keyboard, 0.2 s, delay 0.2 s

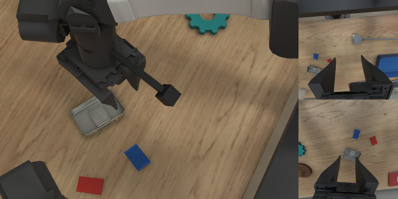R -55 735 324, -1 100 1, -70 0 -72, 44. L -71 706 39, -5 100 -1, -45 -3 -89, 75. Camera 877, -2 92 40, 100 2 0

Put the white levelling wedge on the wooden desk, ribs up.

R> a16 f29 w5 e4
